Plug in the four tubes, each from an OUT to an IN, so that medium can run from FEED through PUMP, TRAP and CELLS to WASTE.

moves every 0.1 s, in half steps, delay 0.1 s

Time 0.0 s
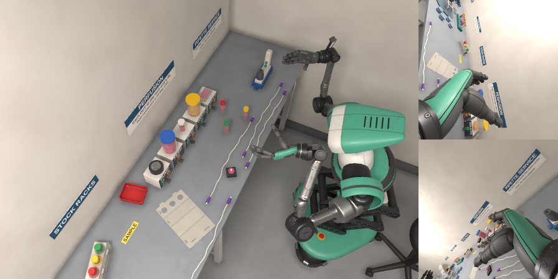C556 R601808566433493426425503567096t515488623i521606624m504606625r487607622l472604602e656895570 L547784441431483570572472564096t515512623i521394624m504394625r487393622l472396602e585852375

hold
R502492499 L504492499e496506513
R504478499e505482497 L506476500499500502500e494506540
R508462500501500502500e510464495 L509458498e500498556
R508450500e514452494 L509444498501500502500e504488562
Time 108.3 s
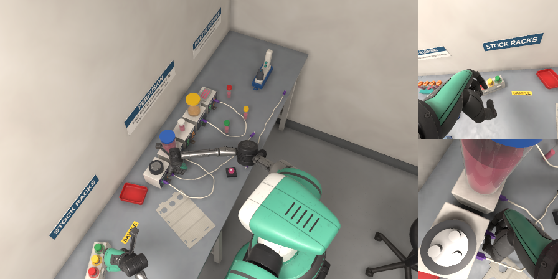C556 R444887459458585468548550572001t516536606i518559608m506545564r490543557l478542552e536842459 L408830346502593538600500494016t517475606i517431607m506456574r490459566l479461560e473821260

R481500513515502492500
R483502514502502501500
R490502512488500507500
R492500512487500509500
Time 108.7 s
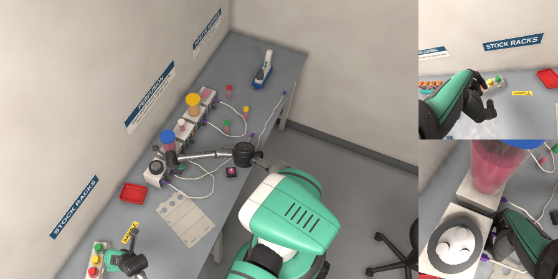C556 R442887459460588473550545574000t514538605i518561609m506545563r490543556l478541551e532840456 L408830346502593538600500494016t517475606i517431607m506456574r490459566l479461560e473821260

hold
hold
hold
R501500504
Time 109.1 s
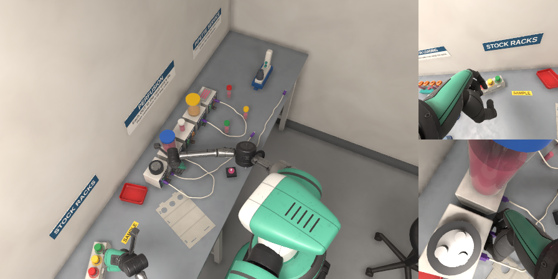C556 R442887459458585469549550572000t514538605i518561609m506545563r490543556l478541551e534841458 L409830346502593538600500494016t517475606i517431607m506456574r490459566l479461560e473821260

R509500498
R511502499
R508502500499500498500
hold
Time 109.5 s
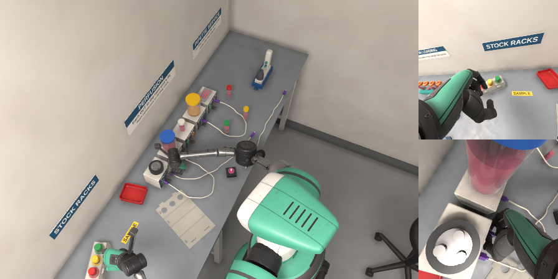C556 R443887459457585469548550572000t516538606i518560609m506545563r490543556l478541551e536842459 L408830347502593537600500494016t517475606i517431607m506456574r490459566l479461560e473821260

hold
hold
hold
Rt503518488i504478486
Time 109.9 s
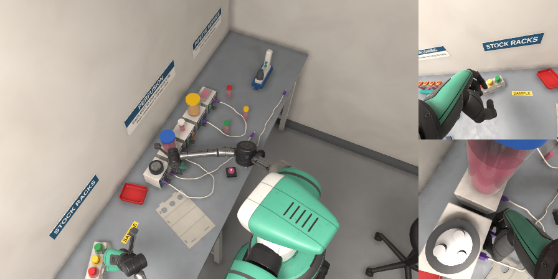C556 R443887459458585469548550572000t516538606i518560609m506545563r490543556l478541551e535842458 L408830346502593538600500494016t517475606i517431607m506456574r490459566l479461560e473821260

Rt501503498i501496498
Rt500499500i500501500
Rt500499500i499503500
R504500499t500499499i499503500
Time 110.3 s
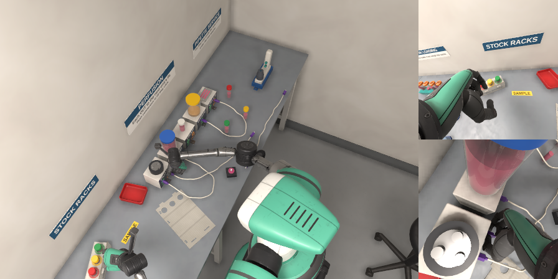C556 R443887459458585469549550572002t516535606i519560609m506545563r490543556l478541551e536842458 L408830347502593538600500494016t517475606i517431607m506456574r490459566l479461560e473821260

Rt499498499i499503500
Rt500492499i499506499m500499503r500499502l500499502
Rt500489502i499506499m500500506r500497504l500499503
Rt501492502m500500506r500498506l501497504
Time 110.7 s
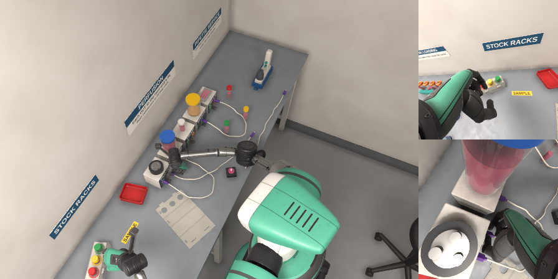C556 R444888459458586469549550572010t516530605i517566609m507544565r490542557l478541552e536842459 L408830347502593538600500494016t517475606i517431607m506456574r490459566l479461560e473821260

Rt501497500m500500506r500499504l501499505
Rt501500499m500499505
Rr500500502l501500503
R506494500i500500499m500500502r500500502
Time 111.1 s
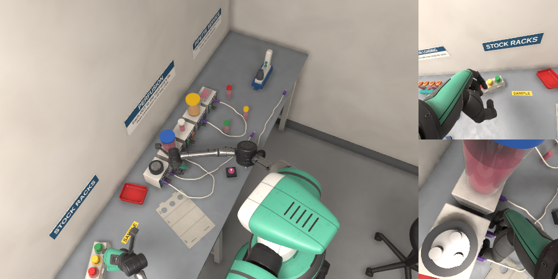C556 R444888459458586469549550572016t517525606i517569608m506543573r490541562l478539557e536842459 L408830347502593538600500494016t517475606i517431607m506456574r490459566l479461560e473821260

R519482499r500500502l500500502e516490515
R532466497502496501500r500500502
R542450492506488502500m500500501r500500502l500500501
R546442485510478503500
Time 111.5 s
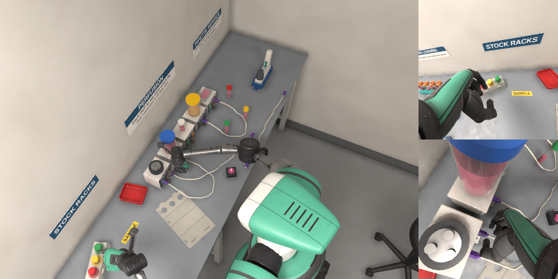C556 R448883459459586469547549573016t517525606i517569607m506544574r490540565l478539559e539840461 L408830347502593538600500494016t517475606i517431607m506456574r490459566l479461560e473820260

R545436482513472506500
R544430478515468507500
R546426472513468506500
R543422467513470504500
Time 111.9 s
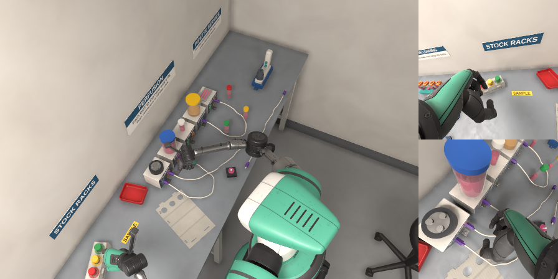C556 R458869455461587470529543585016t517525606i517569607m506543574r490540566l478539560e548838468 L408830347502593538600500494016t517475606i517431607m506456574r490459566l479461560e473820260

R542420465513472504500e523460521
R537422467511474503500e523444521
R529440473508480502500e520444518
R518458480506486502500e512458510
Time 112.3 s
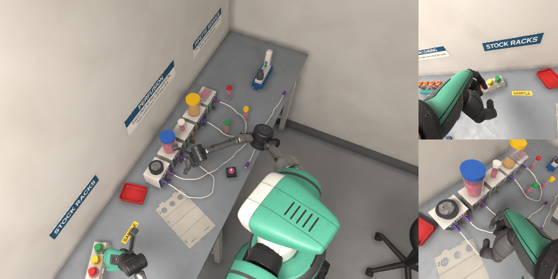C556 R466853448464588471511535593016t517525606i517569607m506543574r490540566l478539560e553830473 L408830346502593538600500494016t517475606i517431607m506456574r490459566l479461560e473821260

R509482490e507480506
hold
hold
hold
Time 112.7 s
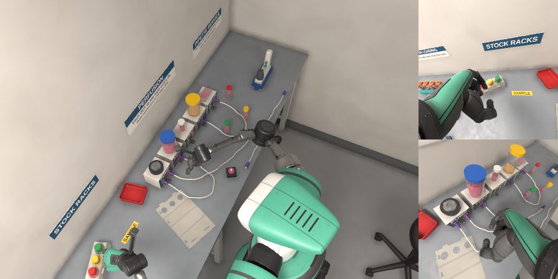C556 R468850446464589471507534594016t517525606i517569607m506543574r490540566l478539560e555825474 L408830346502593538600500494016t517475606i517431607m506456574r490459566l479461560e473821260

hold
hold
B500497500
B499492500
B499485500
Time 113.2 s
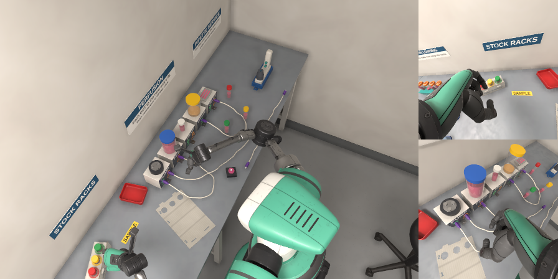C556 R468850446464589471507534594016t517525606i517569607m506543574r490540566l478539560e555824474 L408830347502593538600500494016t517475606i517431607m506456574r490459566l479461560e473821261

B498477500
B498470500
B497464500
L503498503 B496459500
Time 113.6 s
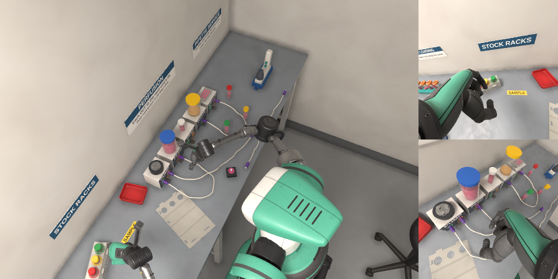C556 R473850453465589471507534594016t517525606i517569607m506543574r490540566l478539560e560825482 L413830354502593538600500494016t517475606i517431607m506456574r490459566l479461560e478821268

B496453500
R502498501 B496448500
B495444500
B494440500
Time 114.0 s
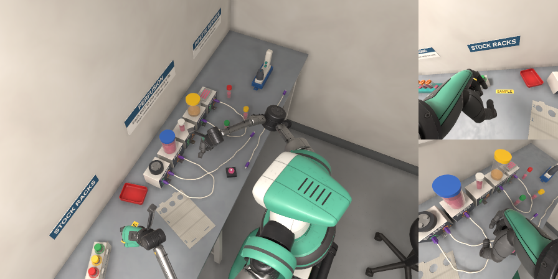C556 R483850469465589471507534594016t517525606i517569607m506543574r490540566l478539560e570824498 L423830369502593538600500494016t517475606i517431607m506456574r490459566l479461560e489821284

B495437500
B495436500
B494435500
B494434500
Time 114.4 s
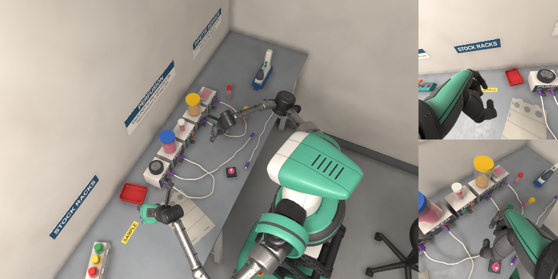C556 R498849491464589471507534594016t517525606i517569607m506543574r490540566l478539560e584824519 L438830391502593538600500494016t517475606i517431607m506456574r490459566l479461560e503821305

B495434500
B495435500
B494437500
B494440500
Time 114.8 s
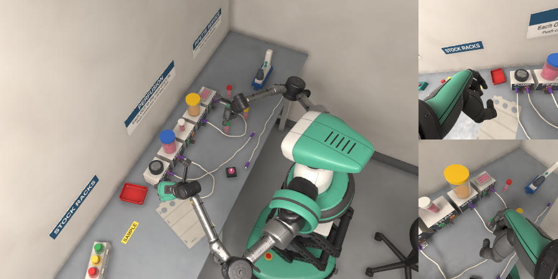C556 R513850514464589470507534594016t517525606i517569607m506543574r490540566l478539560e600824542 L453830414502593537600500494016t517475606i517431607m506456574r490459566l479461560e518821328

B495444500
B496448500
B496453500
B496458500
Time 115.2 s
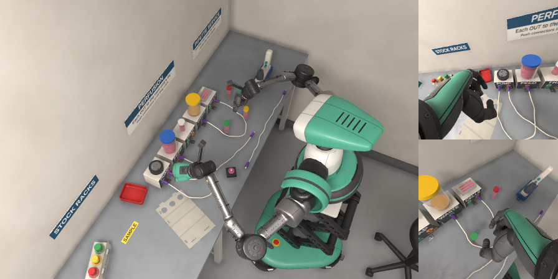C556 R526850534464589470507534594016t517525606i517569607m506543574r490540566l478539560e613824562 L467830434502593537600500494016t517475606i517431607m506456574r490459566l479461560e531821348

B497464500
B498470500
B498476500
B498483500
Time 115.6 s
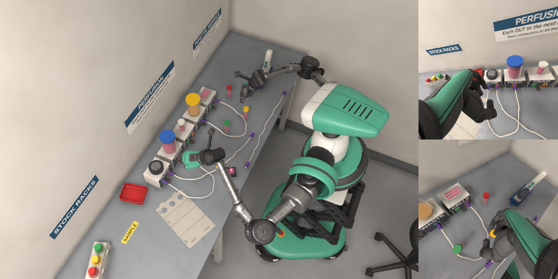C556 R535850547464589470507534594016t517525606i517569607m506543574r490540566l478539560e622824575 L475830447502593537600500494016t517475606i517431607m506456574r490459566l479461560e540821361

B499491500
hold
hold
hold
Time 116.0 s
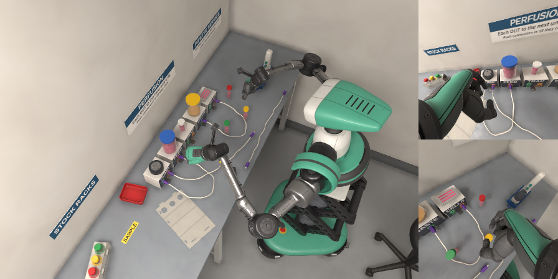C556 R538850551464589470507534594016t517525606i517569607m506543574r490540566l478539560e624824579 L478830451502593537600500494016t517475606i517431607m506456574r490459566l479461560e543821365

hold
hold
hold
hold
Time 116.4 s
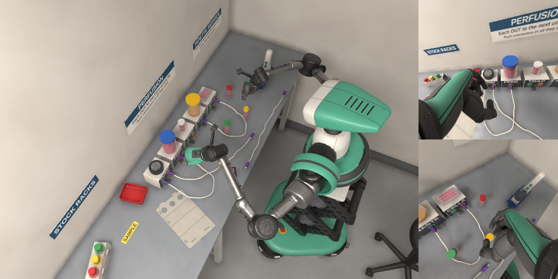C556 R537850550464589470507534594016t517525606i517569607m506543574r490540566l478539560e624824578 L477830451502593538600500494016t517475606i517431607m506456574r490459566l479461560e543821365

hold
R506492514504494501500 L517502513500502500500
R513486533508486502500 L536506532500504500500
R521476554509478505500 L558512551500508500500
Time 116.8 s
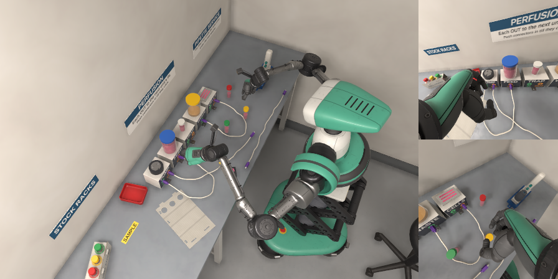C556 R538849551465589471505533594016t517525606i517569607m506543574r490540566l478539560e625824579 L478830452503593538600500494016t517475606i517431607m506456574r490459566l479461560e543821365

R526470566513472506500 L571516563502510501500
R530468574515468507500 L579518570502510499500
R529468576515468507500 L579518570502510499500
R528468575515468507500 L579522570502512499500
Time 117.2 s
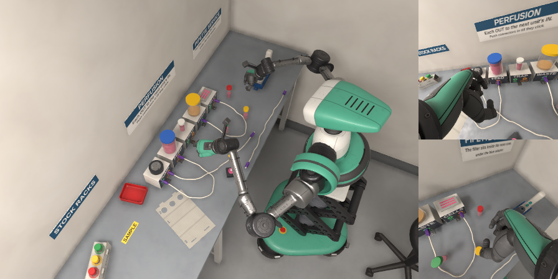C556 R543844564467590472486525596016t517525606i517569607m506543574r490540566l478539560e637823582 L492833464505592538599500488016t517475606i517431607m506456574r490459566l479461560e540822368

R528468573515468507500 L579524570502512499500e476510537
R528468573515468507500 L577526569502512499500e475510543
R529466576515468507500 L577526569502512499500e474514546
R529468576515468507500 L576530567501514498500
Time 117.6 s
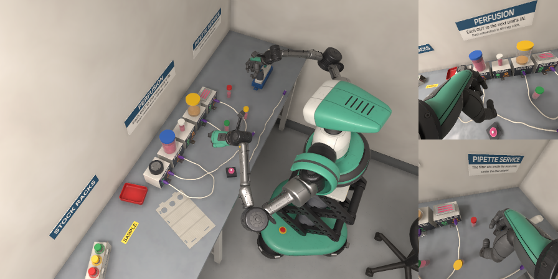C556 R548837580469592474463513592016t517525606i517569607m506543574r490540566l478539560e652821584 L508838479508592539598500480016t517475606i517431607m506456574r490459566l479461560e536825375

R529468571515470507500 L576532567502514499500
R522474559513476506500 L574536566502514499500
R516482543509482505500 L574540566502516501500
R508490523505490504500 L572544566502516499500
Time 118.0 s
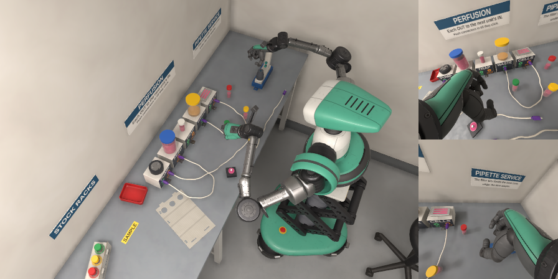C556 R554831594470593477444502583016t517525606i517569607m506543574r490540566l478539560e661819583 L524845493513591539595499470016t517475606i517431607m506456574r490459566l479461560e530830387

L571550563502518499500e489526557
L568556560502518499500
R501500498 L562560556504520499500
L558570551505520497500
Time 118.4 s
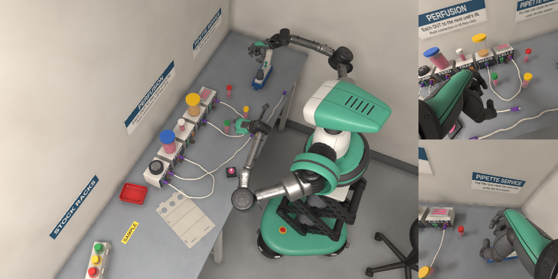C556 R555830598469593478441500580016t517525606i517569607m506543574r490540566l478539560e663819583 L537854505517591538592499460016t517475606i517431607m506456574r490459566l479461560e528836399

L551578545504522499500
L543588538504524499500e512540514
L533590529504524499500e513536504
L518580516502518499500e512530493
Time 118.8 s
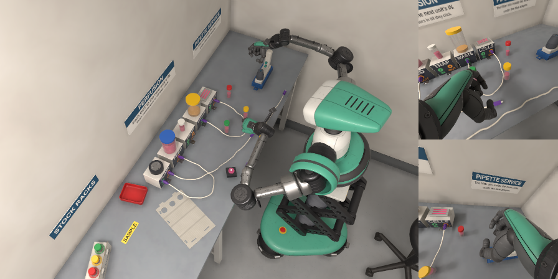C556 R555830597469593478441500581016t517525606i517569607m506543574r490540566l478539560e663819583 L550872517525590537583500445016t517475606i517431607m506456574r490459566l479461560e529845406

L507560506502510499500
L500532500
hold
L500500500500500500500
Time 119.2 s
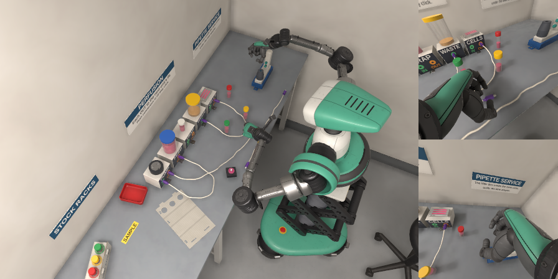C556 R555830597469593478441500581016t517525606i517569607m506543574r490540566l478539560e663819583 L552885519528589536578500438016t517475606i517431607m506456574r490459566l479461560e532850405

hold
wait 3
L494516505500496500500
L489534509500492500500
L489544507500492500500
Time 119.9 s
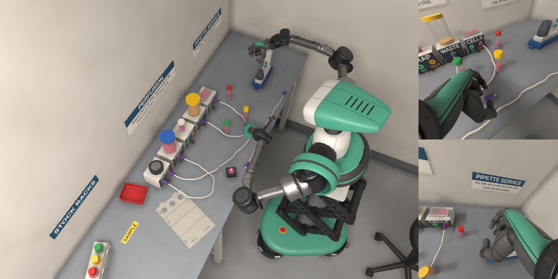C556 R555830597469593478441500581016t517525606i517569607m506543574r490540566l478539560e663819583 L552886519528589536579500438016t517475606i517431607m506456574r490459566l479461560e532850405

L493542502t500497500i500502500
L498534501500498500500t501492500i501508500
L500526500t500492500i500504500
L500514500t500493497i501507497m500500499r500500499l500500499
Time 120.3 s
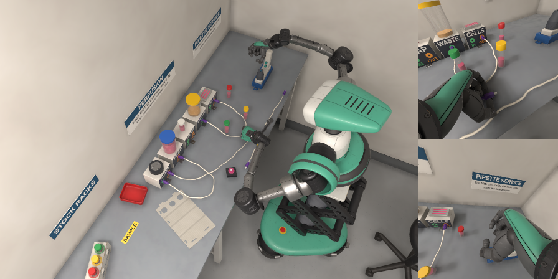C556 R555830597469593478441500581016t517525606i517569607m506543574r490540566l478539560e663819583 L550895521527589537581500441012t517472606i517434607m506456574r490459566l479461560e534854405

Lt500503500i500502500m500500501r500501500l501500500
Lt500501501i500504501m500500501l500500501
Li500503502l500500501
Lt500497500i500504500
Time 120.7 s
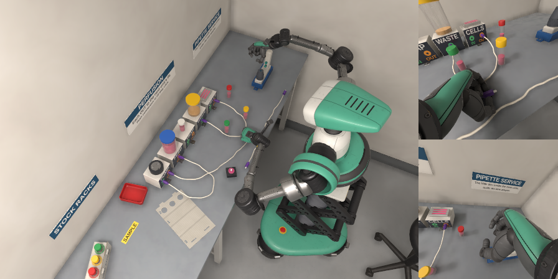C556 R555830597469593478441500581016t517525606i517569607m506543574r490540566l478539560e663819583 L550897521527589537581500441007t517469606i518439607m506457574r490460566l479461559e534855405

Lt500495500i500501500
Lt501490495i502509495m500500499r500499499l500500499
Lt502480488i504519487m500500497r500500497l500500497
L498496499t503477484i505523483l501500497
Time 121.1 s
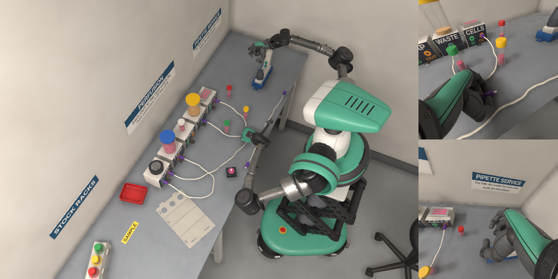C556 R555830597469593478441500581016t517525606i517569607m506543574r490540566l478539560e663819583 L550897521527589537581500441003t517466607i518441608m506457574r490460566l479461560e534855405

L489480503t503480488i504521485m500500497r500500497e491484502
L475460505t503482490i504520487m500500497r500500497l501499497e487474502
L457436506t502487493i503516490m500500497r500500497e482462499
L443422502500498500500t501492496i502513493m500500497r500500497l500500498e478456496
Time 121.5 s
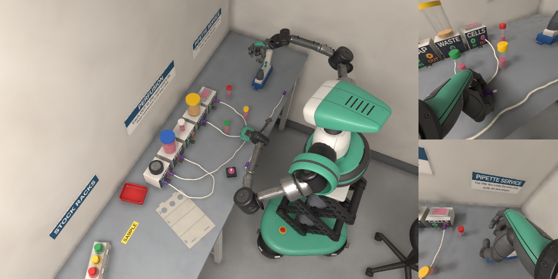C556 R555830597469593478441500581016t517525606i517569607m506543574r490540566l478539560e663819583 L548892521527589537581500441000t517464605i519441608m506457570r490460562l479461556e533852406

L433416494499490498500t501496498i502508495m500500497r500500497l500500498e481454492
L431424487498482493500t501496498m500500497l500500498e486460492
L430432483497472489500t501496498i502507496m500500497r500499497l500499498
L432442477496466486500i501506497m500500497l500499498
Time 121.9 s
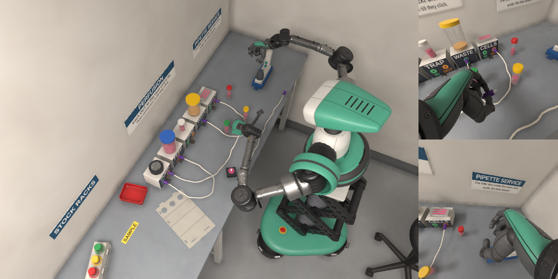C556 R555830597469593478441500581016t517525606i517569607m506543574r490540566l478539560e663819583 L535876520526589538585498447002t518466606i519442608m506456566r491460559l479460553e529843404

L431448473496464486500m500499498
L430456469495462488500t500496498i500505497m500499498r499499499l500499499
L431464465495462488500m500499499
L431468465496462486500r499498499
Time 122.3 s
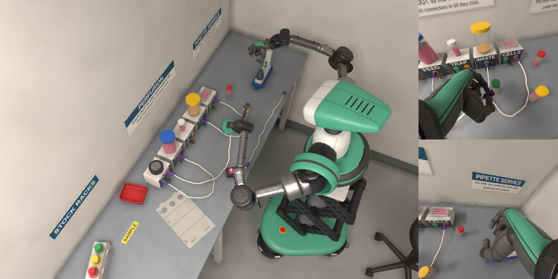C556 R555830597469593478441500581016t517525606i517569607m506543574r490540566l478539560e663819583 L521865515525587543595488470003t518466606i519442608m506456563r490459557l479459551e528839402

L434474463496464486500e496478493
L434482461496464486500
L436488462495462488500r500499500
L438494463493462488500
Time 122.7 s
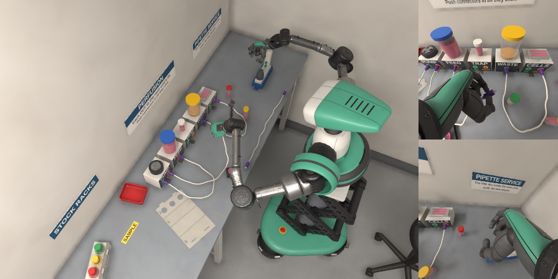C556 R555830597469593478441500581016t517525606i517569607m506543574r490540566l478539560e663819583 L507860507522586547597477496003t518466606i518442608m506455563r490458556l478459551e527835401

L442500464496464486500i501506497
L446504465496464486500i501505497
L449512468496462486500
L454516472495462488500
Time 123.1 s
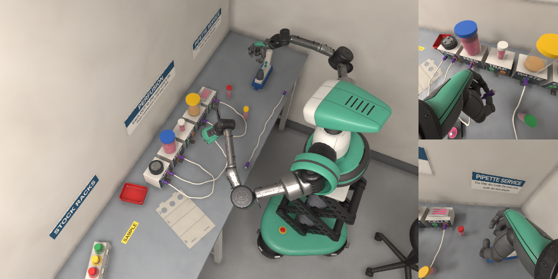C556 R555830597469593478441500581016t517525606i517569607m506543574r490540566l478539560e663819583 L494859499518585549592468522003t518466606i518442608m506455563r490457556l478459551e527834400

L459524475495462488500
L462530480495462488500e497500516
L469536486496464486500e498502520
L475540493496464486500e499506525
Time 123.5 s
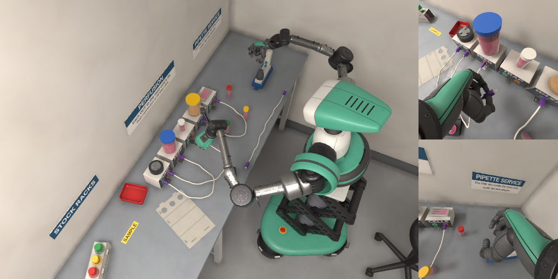C556 R555830597469593478441500581016t517525606i517569607m506543574r490540566l478539560e663819583 L485864494512585551579460547003t518466606i518442608m506455563r490457556l478459551e527834403

L482548499496462486500
L490554505495462488500
L498558514495464488500
L504562522495466488500
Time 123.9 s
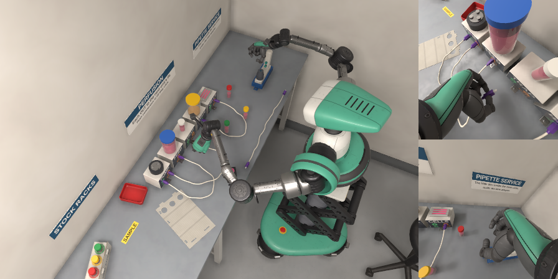C556 R555830597469593478441500581016t517525606i517569607m506543574r490540566l478539560e663819583 L481874494507586551559455567003t518466606i518442608m506455563r490457556l478459551e527836409

L507556525497476491500
L510546524499486496500i501506496
L506526514t500496499i501505497
hold
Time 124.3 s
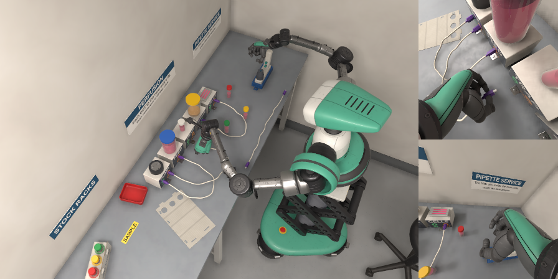C556 R555830598469593478441500581016t517525606i517569607m506543574r490540566l478539560e663819583 L482886498504586550543453577003t518466606i518442608m506455563r490457556l478459551e528841418

hold
Li501505497
hold
hold
hold
